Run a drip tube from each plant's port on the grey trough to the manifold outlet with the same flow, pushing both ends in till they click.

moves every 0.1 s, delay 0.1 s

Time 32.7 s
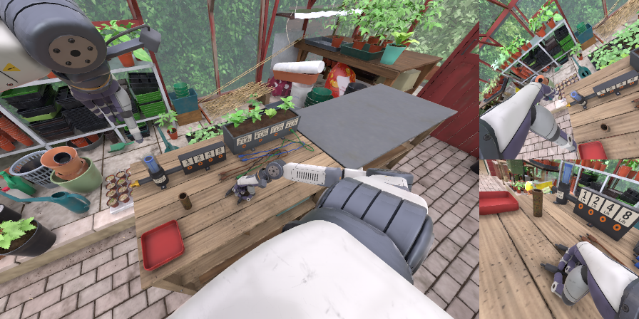C547 R503663341480591463412500548000t518536605i519555606m506543572r490540564l479539558e603594311 L437555329501600500564499423096t515512623i521394624m504394625r487393622l472396602e395520251

Rt500503500i500497500m500500497r500500497
Rm500500497r500500497l501500498
Rt500504499i500496499m500500497r500500497l500500498
Rm500500497r500500497l500500498
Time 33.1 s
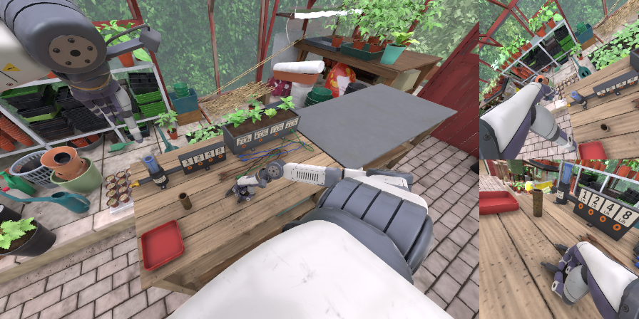C547 R503663341480591463412500548000t518536606i519554607m507543569r490540561l479540556e603594312 L437555329501600500564499423096t515512623i521394624m504394625r487393622l472396602e395520251

hold
R500495500t501505498i501495498m500500497r500501498l500501498
R500486501
R504477506500504500500
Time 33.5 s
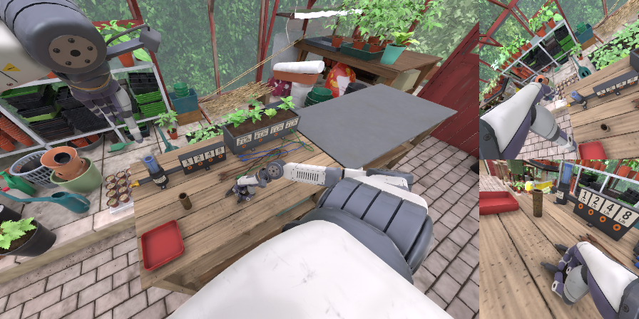C547 R503663341480591463412500548000t518536606i519554608m507544566r490540559l479540553e603593312 L437555329501600500564499423096t515512623i521394624m504394625r487393622l472396602e395520251

R510472513500511500500m500501498r499501499l500501499
R515472519500518501500
R520476522500521501500
R524482523500521500500t501506497i501495497m500501500r500501499l500500499
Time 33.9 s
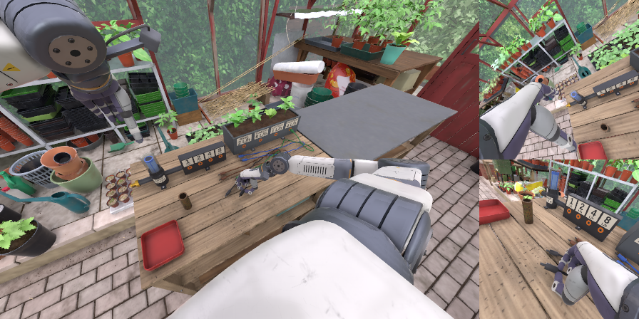C547 R506653346475591466419500559000t518536606i519554608m507544563r490541557l478542552e608583313 L437555329501600500564499423096t515512623i521394624m504394625r487393622l472396602e395520251

R528489524500520500500i501495498
R531495524500520500500i501494497r500501499
R534499524500521500500i501495497r500501499
R536500524500521500500
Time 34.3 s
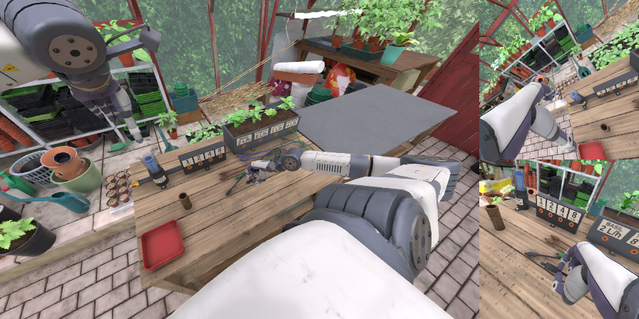C547 R516647355466591475439499579000t518536606i519553608m507545563r490542556l478542551e614578307 L437555329501600500564499423096t515512623i521394624m504394625r487393622l472396602e395520251

R536500524500521500500
R536501524500521499500
R535501524500522499500
R535501524500522500500
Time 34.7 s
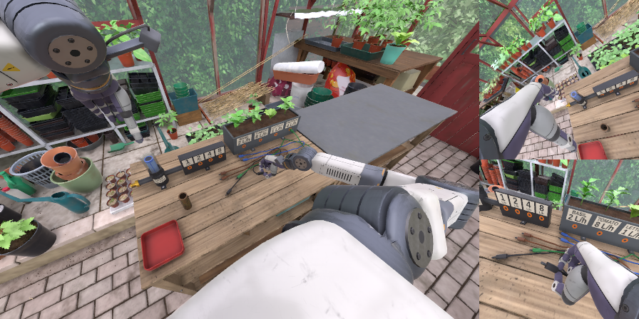C547 R532647366460591486467500594000t518536606i520553608m507545563r490543556l478542551e616586292 L437555329501600500564499423096t515512623i521394624m504394625r487393622l472396602e394520251

R534500524501521500500
R534500523500521500500
R534500523500521499500
R535500524500522500500
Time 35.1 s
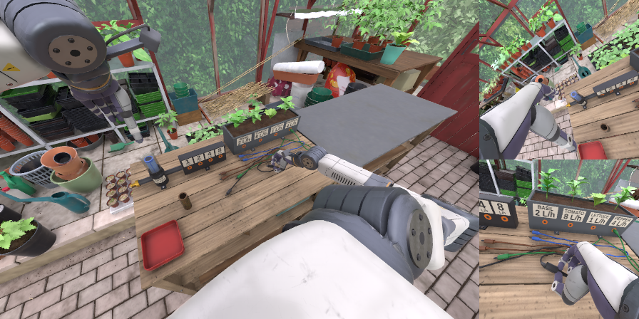C547 R543647374458591497492500600000t518536606i520553608m507545563r490543556l478542551e615591286 L437555329501600500564499423096t515512623i521394624m504394625r487393622l472396602e394520251

R534500524501521500500
R534500524500521500500e490516497
R533500524500521499500e489515501
R530501525500521499500t500505498e487516505
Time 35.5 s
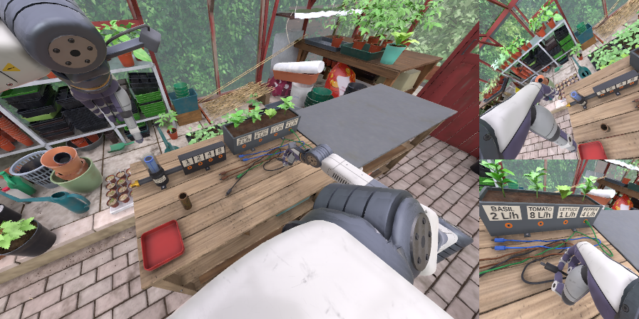C547 R559647385459591510524500597000t518536606i520553608m507545563r490543556l478542551e610600283 L437555329501600500564499423096t515512623i521394624m504394625r487393622l472396602e394520251

R525502527500521499500t500506497e485518510
R518503529500521500500t501507497i501494497e482519517
R512504531500521500500t500506497i500495497
R505506534500521500500t501507497i501494497
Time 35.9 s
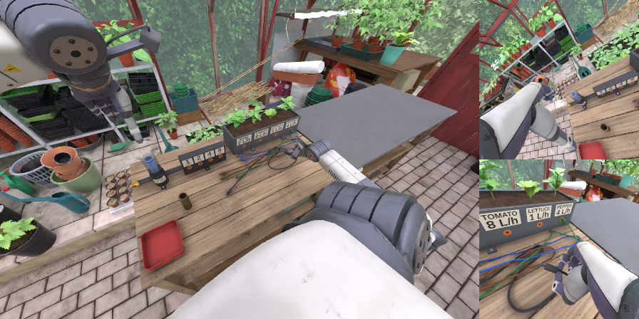C547 R567648395463591520547500588000t518536606i520553608m507545563r490543556l478542551e606605286 L437555329501600500564500423096t515512623i521394624m504394625r487393622l472396602e394520251

R498507536500521499500t501506498i501495497
R492507538500522499500t501505498
R489507539500522499500t501506497
R488507539501521500500t501507497i501493496
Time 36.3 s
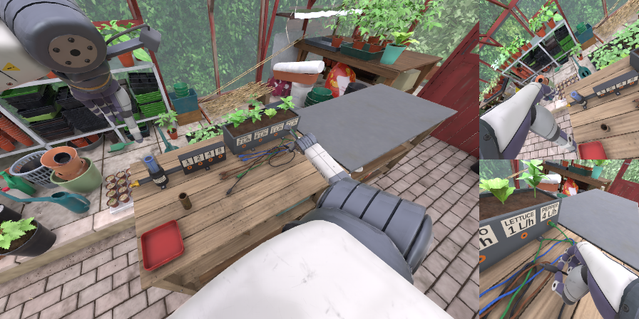C547 R568650409470591529570500571000t517537606i520554608m507545563r490543556l478542551e594612298 L437555329500600500564500423096t515512623i521394624m504394625r487393622l472396602e394520251

R488508538501520500500t501508496i501492495
R489507534500518500500t501509495i500491494
R490505529500516499500t501510495i500490494
R493504520500511499500
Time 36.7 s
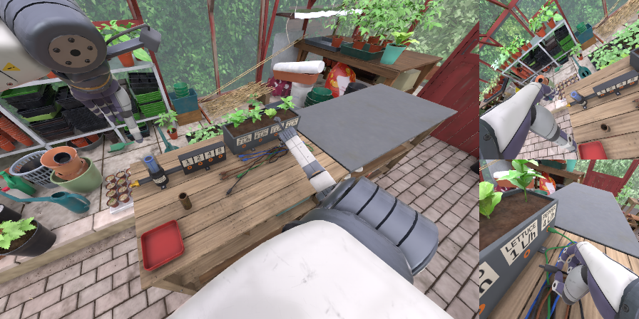C547 R564653424479591537587500550000t517537606i520554608m507545563r490543556l478542551e577616314 L437555329500600500564500423096t515512623i521394624m504394625r487393622l472396602e395520251

Rt501507497i501493496
Rt501504499i501495498
Rt501504498
Rt501505498i501495497
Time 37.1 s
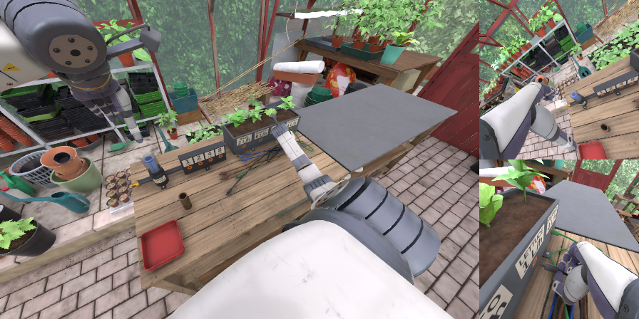C547 R563654429483591538591499541000t517537606i519554608m507545563r490543556l478542551e570615319 L437555329501600500564499423096t515512623i521394624m504394625r487393622l472396602e395520251

hold
R499500501500501500500
R498502505500502501500
R497503508501503501500
